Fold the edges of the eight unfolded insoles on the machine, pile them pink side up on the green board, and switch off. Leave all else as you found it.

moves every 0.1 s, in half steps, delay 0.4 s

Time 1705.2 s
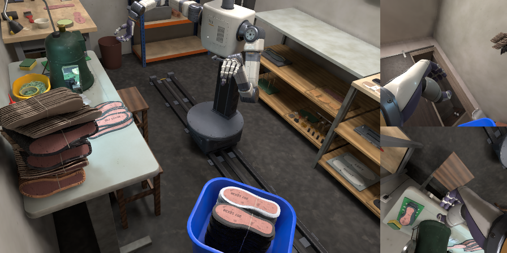C541 R394705708421531448526595517021t515529624i521564625m504565625r487565622l472567610e470667794 L551669530474542413512591540040t515481624i521426626m504426625r488425621l472424609e606740608

hold
hold
hold
hold
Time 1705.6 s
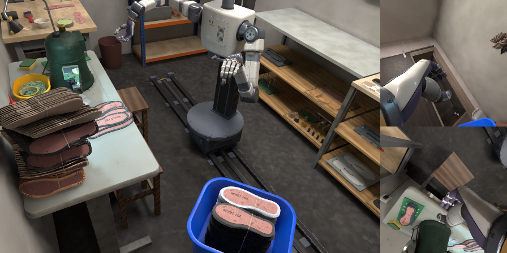C541 R394705708421531448526595517021t515529624i521564625m504565625r487565622l472567610e470667794 L551669530474542413512591540040t515481624i521426626m504426625r488425621l472424609e606740608

hold
hold
hold
hold
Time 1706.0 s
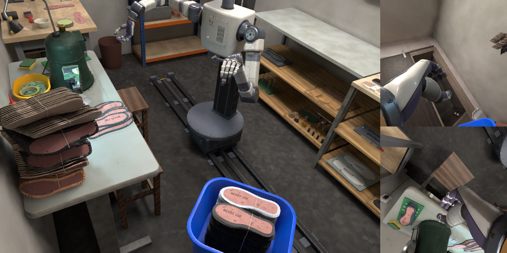C541 R394705708421531448526595517021t515529624i521564625m504565625r487565622l472567610e470667794 L551669530474542413512591540040t515481624i521426626m504426625r488425621l472424609e606740608

hold
hold
hold
hold
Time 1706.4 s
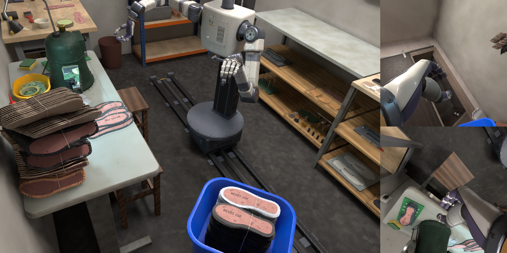C541 R394705708421531448526595517021t515529624i521564625m504565625r487565622l472567610e470667794 L551669530474542413512591540040t515481624i521426626m504426625r488425621l472424609e606740608

hold
R509502469501484498500t500496500i500504500m500504500r500504500l500504500
R517506438501470498500t500487500i500513500m500513500r500513500l500512500
R524508419501462496500r500510500l500512500
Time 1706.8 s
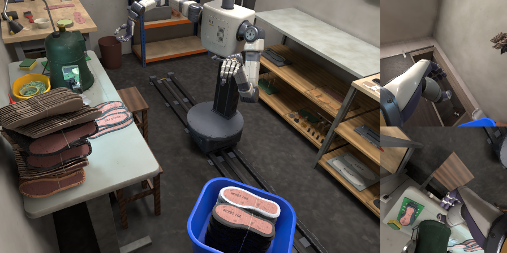C541 R394705708421531448526595517021t515529624i521564625m504565625r487565622l472567610e470667794 L551669530474542413512591540040t515481624i521426626m504426625r488425621l472424609e606740608

R526508418499460496500r500508500
R530506419499460496500
R532506420499460497500i500501500
R535506423497462497500
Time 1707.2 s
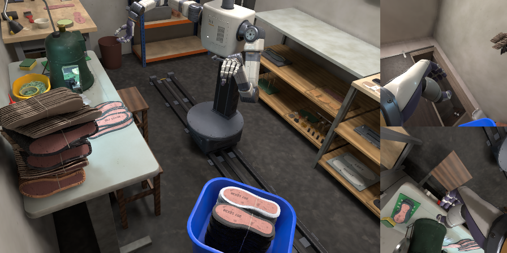C541 R396706702426532440525595520031t515524624i521569625m504570625r487570622l472572610e468667792 L551669530474542413512591540040t515481624i521426626m504426625r488425621l472424609e606740608

R537504424497462497500
R542504423495460496500
R543502424494460498500
R547502425492462497500
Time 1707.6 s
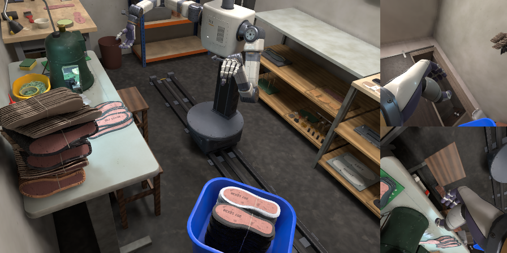C541 R403707685446533423521594526047t515516624i521577625m504578625r487578622l472580610e461666786 L551669530474542413512591540040t515481624i521426626m504426625r488425621l472424609e606740608

R549500426492462497500
R552500429492462497500
R555498428490462499500
R556496431488462498500
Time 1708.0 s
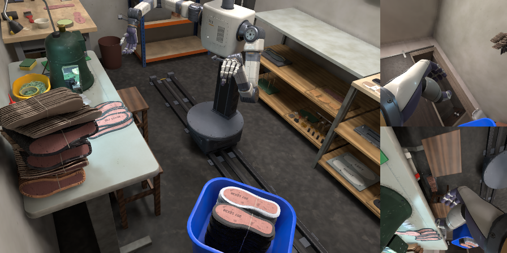C541 R412708669469532410516595528047t515516624i521578625m504578625r487578622l472580610e455666779 L551669530474542413512591540040t515481624i521426626m504426625r488425621l472424609e606740608

R557496433488462498500e475498457 Le498500499
R559494434485464499500
R564492433484464499500
R567492436482464496500
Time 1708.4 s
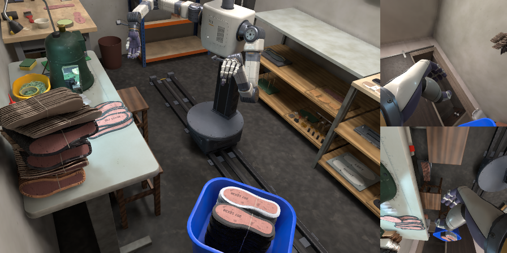C541 R425708652498526403509596525047t515516624i521578625m504578625r487578622l472580610e448667769 L551669530474542413512591540040t515481624i521426626m504426625r488425621l472424609e606740608

R565490440482466496500
R565486440482466498500
R569486441480466497500
R570484444478468497500 L500500500
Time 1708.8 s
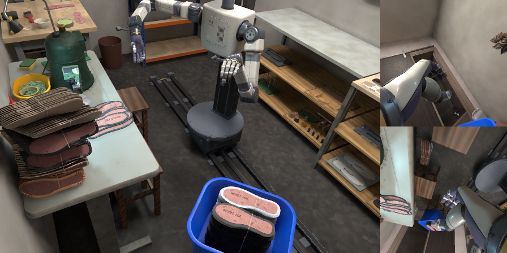C541 R436706641519517403505598519047t515516624i521578625m504578625r487578622l472580610e444667762 L551669530474542413512591540040t515481624i521426626m504426625r488425621l472424609e605740608

R572482447476470496500e486514449
R572478447474470495500
R573478447474470495500
R572476451474472495500
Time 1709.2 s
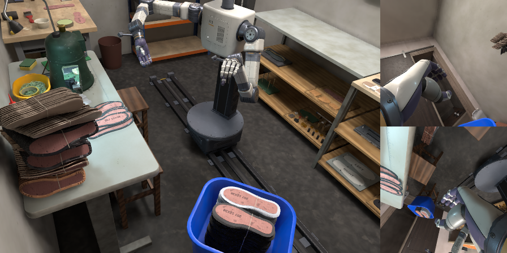C541 R453703627545503411505600505047t515516624i521578625m504578625r487578622l472580610e439671750 L551669530474542413512591540040t515481624i521426626m504426625r488425621l472424609e605740608

R573476454472474495500
R575472454470476494500
R569474459471478492500
R545482473480486495500
